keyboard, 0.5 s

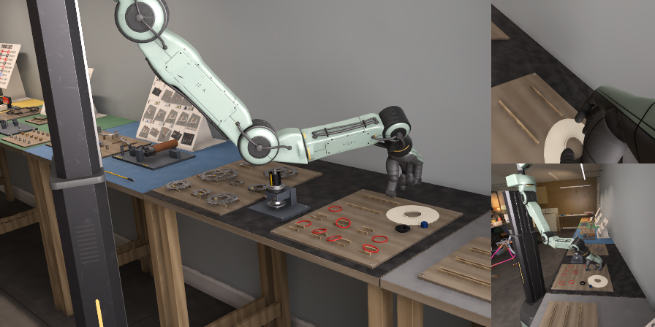R 376 626 1650, -8 100 3, 58 2 82, 33, tips 21 20 133, 21 92 134, 8 53 89, -13 49 80. Base. Camera 691, -2 29 96, 100 8 0

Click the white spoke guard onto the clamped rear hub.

> d28 f3 s9 k2 e32 l2 x1
